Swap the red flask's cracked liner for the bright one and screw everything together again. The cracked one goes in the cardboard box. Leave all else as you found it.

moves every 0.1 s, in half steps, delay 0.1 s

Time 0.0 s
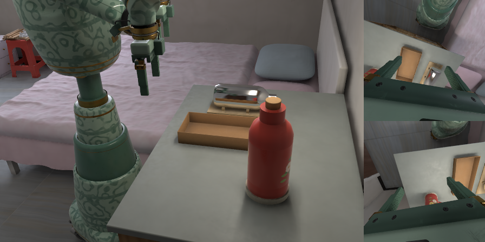C531 R470600467499600500517500599110e455573531 L474600557500600500518500598110e485522626

hold
B501497499
B503488496
B505476492
R499504491 L499500491 B508466488
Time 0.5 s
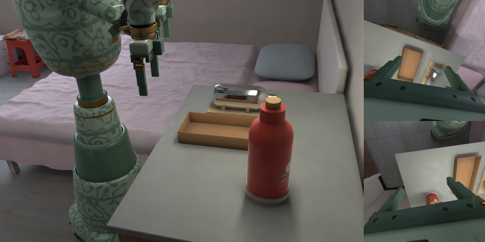C531 R469600462500600499518501598110e455573525 L474600552500600499519501598110e485522619

B510457486
B511450484
B511447482
B512446482
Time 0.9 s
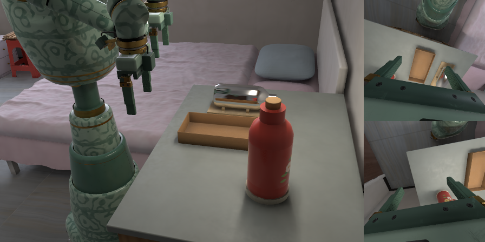C531 R464601436499600500523500597110e452573501 L473600526500600499524501597110e488522594

B512449483
B510454485
B509461487
B507471490
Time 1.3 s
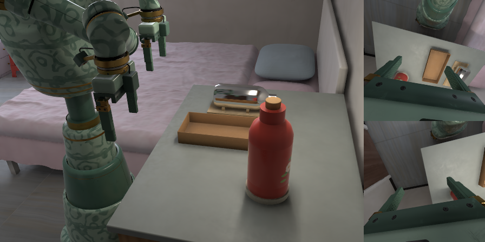C531 R458601412500600500527500596110e449573478 L471600501500600500528500596110e489522569

B504482494
hold
hold
hold
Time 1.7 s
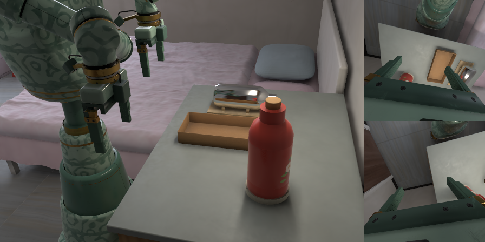C531 R456601407500600500528500596110e448573473 L470600497500600500529500596110e489522563

hold
hold
hold
hold
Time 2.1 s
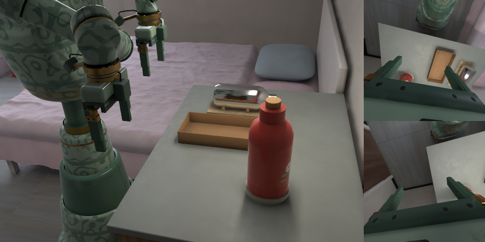C531 R456601407500600500528500596110e448573473 L470600496500600500529500596110e489522563

hold
hold
hold
R500502500 L500502500
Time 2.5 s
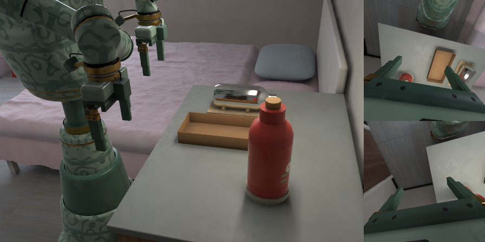C531 R456601407500600500528500596110e448573473 L470600497500600500529500596110e489522564

R498512501e504508502 L500512500e498500497
R498524501e504526500 L498524501e496506493
R500534500e504538500 L498534501e499518494
R500538500e503540498 L500536500e500524496
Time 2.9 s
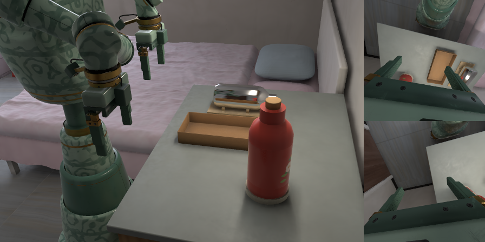C531 R456606407499600500528500596110e449578473 L470605497500600500529500596110e488524563

R500534500e502538499 L500532500e500520496
R498522501e502528499 L498522501e499512494
Le499502498
hold
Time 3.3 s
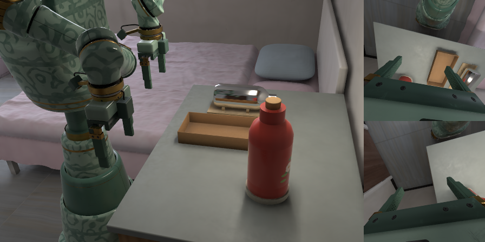C531 R456611407499600500528500596110e449584473 L470610497500600500529500596110e488527562

hold
hold
hold
R502500499495490496500
R505502497489478493500e490518511
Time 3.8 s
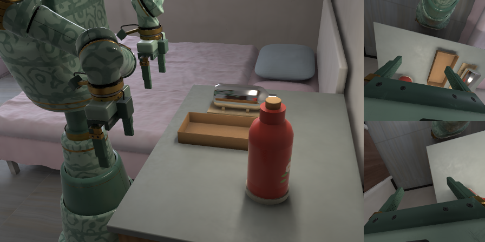C531 R456611407500600500527500596110e449585473 L470610497500600500529500596110e488527562

R511504491475460489500
R515504486463444485500e448568514 L500500500
R518502480450430485500e414594504 L506506494493492500500
R520502479439422492500e379610487 L511516487486482499500
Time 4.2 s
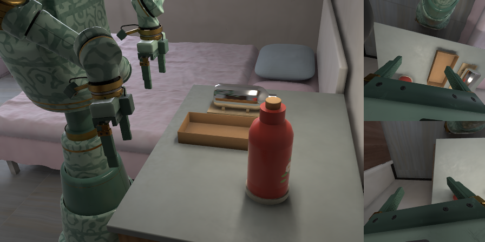C531 R459611405512597481494520598110e438598476 L470610497500600499528501596110e489527562

R522504482433418497500e368600489 L522532473474466499500
R524502486429420502500e377576505 L533546462462450502500
R525498483423428508500e376560506 L543556451448438507500
R525496483419434515500e374546502 L549560448439430515500
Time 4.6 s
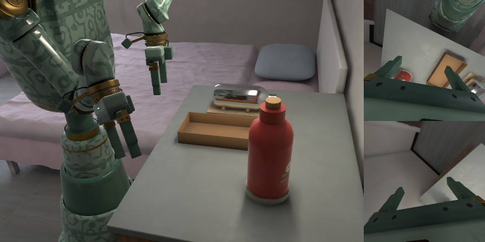C531 R464612401534579449445561557110e411616475 L476618490502597477499523597110e493540569

R523496484414442520500e377532500 L540560458436430521500
R521494485412448524500 L531560475436434529500
R518492487408456529500 L512554500433438537500
R518492487405466532500 L495548526432444542500
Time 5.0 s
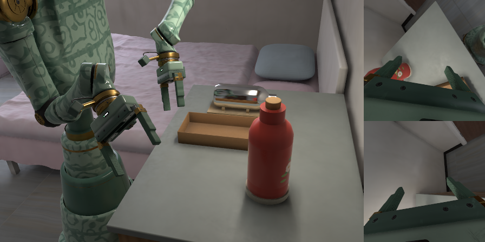C531 R469611397549546426423563487110e387621473 L484631482507578438448556565110e490570588

R517492490406476534500 L482542548434452546500
R516490491409484535500 L473538560436458549500e366646627
R512490493415492533500 L468536565436466554500e357614607
R511494496423498531500e509500520 L469538569435472559500
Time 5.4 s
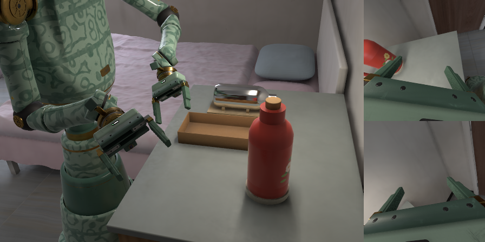C531 R472610395555510417418524448110e380621473 L480638490510549414417552520110e473594608

R512498500442502524500e504500495 L476534565438478557500e437526551
R509498499462502515500e498500480 L479530559443484552500e476504523
R505498497478502506500e496500481 L486522548456490540500e491502505
L488514530471496526500e495504499
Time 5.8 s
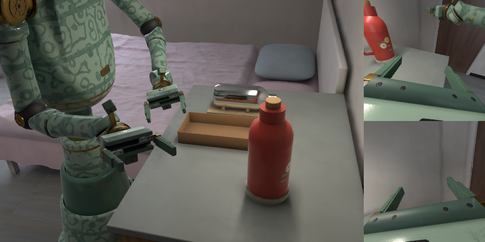C531 R475609395556483419417483446110e380621473 L474646505513509401401510488110e457603621

L493508516485498514500
R497498499
L498500501498500501500
hold
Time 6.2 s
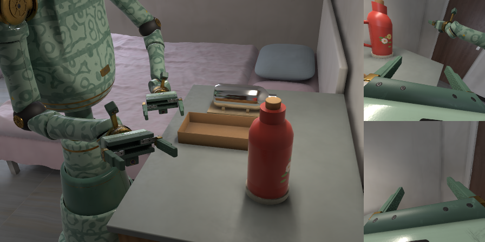C531 R475609395556481419417482447110e380621472 L473647508513500401401500487110e456604620

hold
hold
R504496502498498501500
R527478514490490503500
R575438544472474507500e519498466
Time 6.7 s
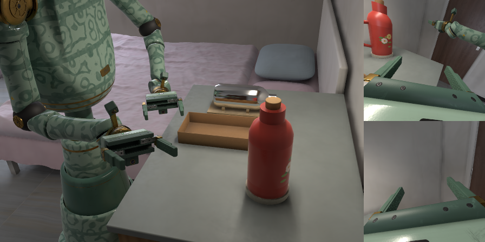C531 R477607396559480422419480445110e381621471 L473647508513500401401500487110e457604620

R627400590445454514500e535494440
R657382642419440524500e546486413 L500500500
R661398684397434535500e552474391
R640442699381436546500e553460376
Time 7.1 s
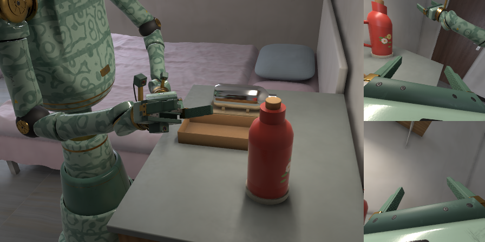C531 R508585424587461469450435442110e391618455 L473647508513500401401500487110e456603620

R603506672375450555500e548446372
R568552616376466557500e538434376
R541574546386484551500e529430388
R519570493405498540500e519434410
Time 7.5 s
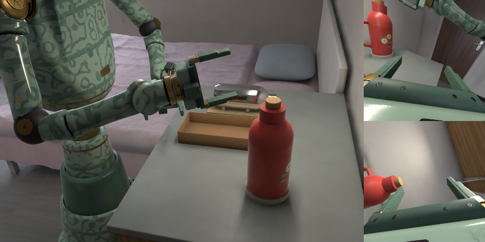C531 R525592450599494515492401513110e400607433 L473647508513500401401500487110e456604620

R506550471431504529500e511448436
R502526476461504516500e506468462
Re503486485
hold
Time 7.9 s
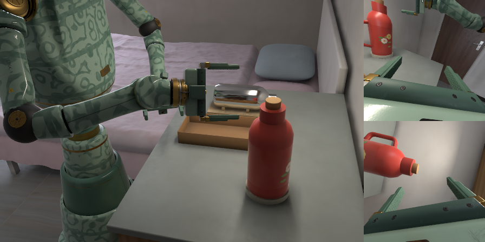C531 R526599445599512512506411545110e401600424 L473647508513500401401500487110e456604620

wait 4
R498498501
hold
hold
R506502503480500509500
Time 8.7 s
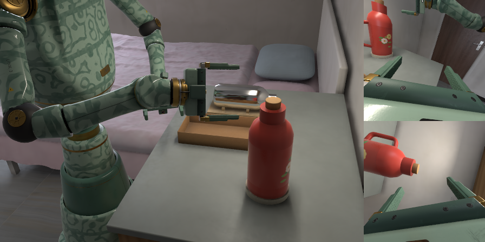C531 R526599445599512512506411545110e401600424 L473647508513500401401500487110e456603620

R517508509457500521500
R529512513432496535500
R532514516416492547500
R532514516413484553500
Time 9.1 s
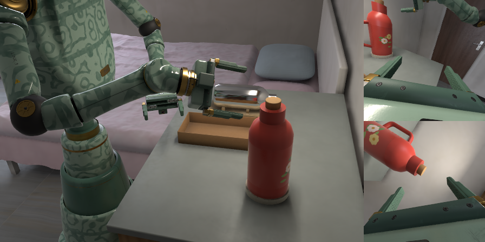C531 R531602448592538503521444580110e414590420 L473647508513500401401500487110e456604620

R531514517417476556500
R522510510437476546500
R514504508460482535500
R505502504477490520500
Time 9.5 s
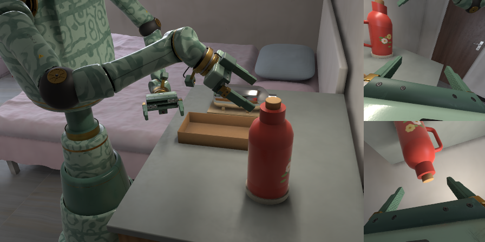C531 R537604450575565491516495599110e431577423 L473647508513500401401500487110e456604620

R502500503490496511500
R501500502498498504500
hold
hold
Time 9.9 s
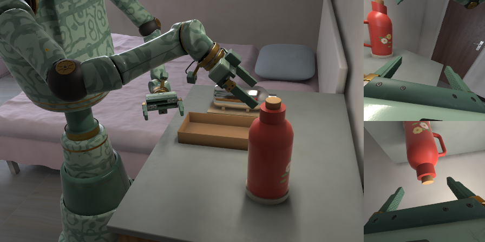C531 R537604451572568490514500599110e433575424 L473647508513500401401500487110e456604620

hold
R507510505
R519522509
R535536508
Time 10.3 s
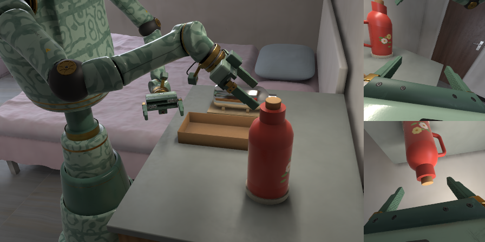C531 R539607452572568490514500599110e434576426 L473647508513500401401500487110e456603620

R547544500
R549546497
R547542493
R538534494
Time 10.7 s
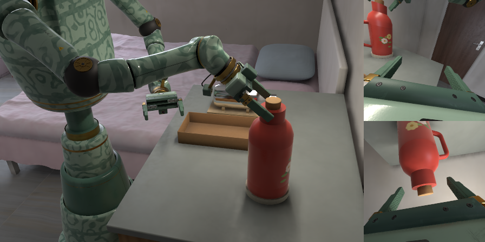C531 R549617451572569490514500599110e441577435 L473647508513500401401500487110e456604620

R527526495
R520518498
R513512499
R506504499
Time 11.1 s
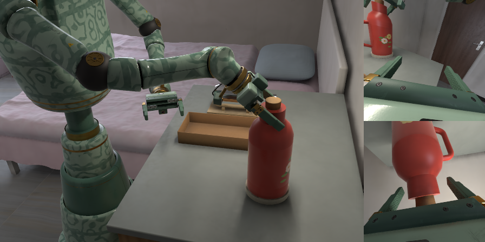C531 R554621451572568490514500599110e444577440 L473647508513500401401500487110e456604620

hold
hold
R500500500500500500460
R500500500500500500460
R500498500500500500460
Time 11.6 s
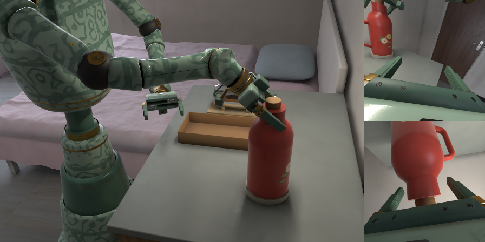C531 R555622451572568490514500599087e445577440 L473647508513500401401500487110e456603620

R497498499500500500460
R498498501500500500490
R499498503500500500490
R499498503500500500490
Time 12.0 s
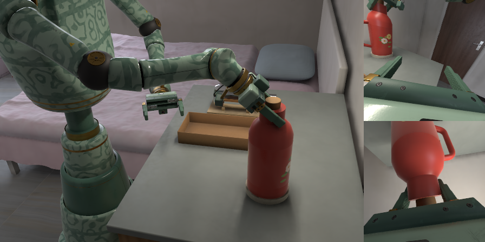C531 R555622450572568490514500599063e444577440 L473647508513500401401500487110e456603620

hold
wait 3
R498494501 L500502500
R498488501500500500500
R498474501 L498502501
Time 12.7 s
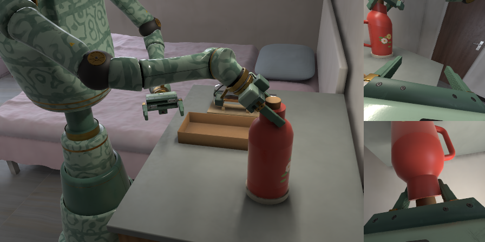C531 R555622451572568490514500599063e444577440 L473648508513500401401500487110e456604620

R495460503 L498502501
R479458508 L496502500
R458462511499498498500
R434474518499496498500e457512446
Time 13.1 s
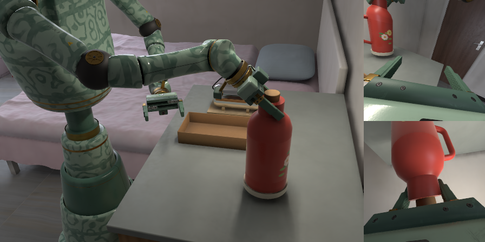C531 R553616451572569490514500599063e443576438 L473648508513500401401500487110e456604619

R416486524501496497500e446518444
R405494528502496499500
R400494531500494500500
R400496531499494498500
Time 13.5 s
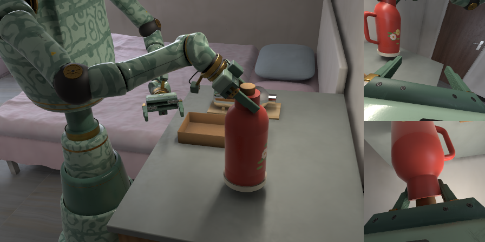C531 R533613457572569492511500599063e429581424 L473648508513500401401500487110e456604619

R400496531501494497500
R400498531502496499500
R400496531500496500500e448508470
R400498531500496500500e450504474
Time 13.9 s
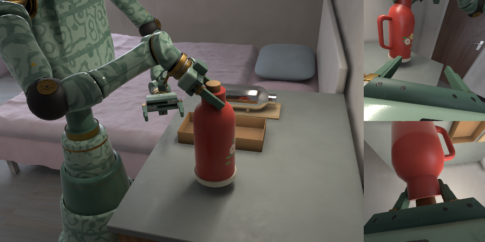C531 R512613463573569495507500600063e417584417 L473648508513500401401500487110e456604619

R400498531502494499500e447506478
R404500531e450508483
R414504527499496498500
R433514521
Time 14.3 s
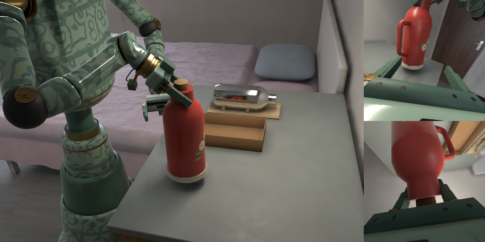C531 R491613469573568497504500600063e407586414 L473648508513500401401500487110e456604619

R453524514500498500500
R475528508
R489528504501498502500
R496522500
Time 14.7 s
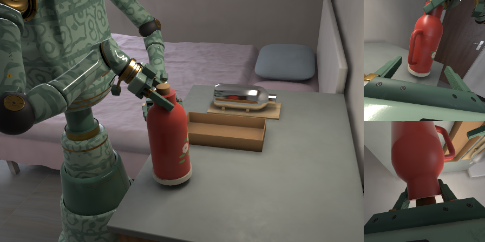C531 R483618472574568498502500600063e402588414 L473648508513500401401500487110e456604619

R497514499499500503500
R496506500
R497504502
hold
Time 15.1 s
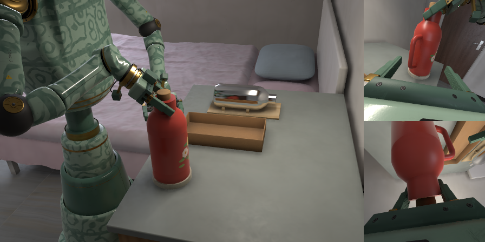C531 R483621472574568499502500600063e401589414 L473648508513500401401500487110e456604619

hold
R498508501500500500530
hold
hold
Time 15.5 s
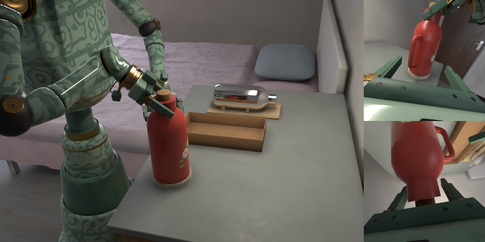C531 R483622472574568499502500600093e401589414 L473648508513500401401500487110e456604619

hold
R497500499500500504500
R497500499499500510500
R496498500499500519500
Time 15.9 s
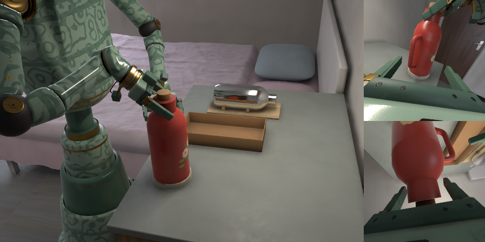C531 R483622472571570498502500600093e402589414 L473648508513500401401500487110e456604619

R496498500502500531500
R493496500502500543500e556476504
R489496502500500551500
R488494503500500556500
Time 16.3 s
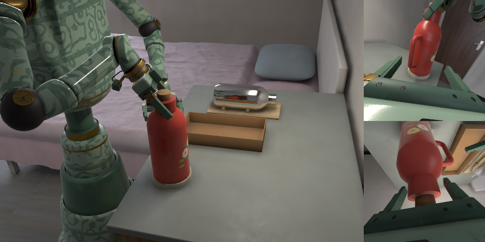C531 R482622472552585499502500600093e408586415 L473648508513500401401500487110e456604619

R487490501501500557500
R486490499504506554500
R487492501505518548500
R489496502505536536500
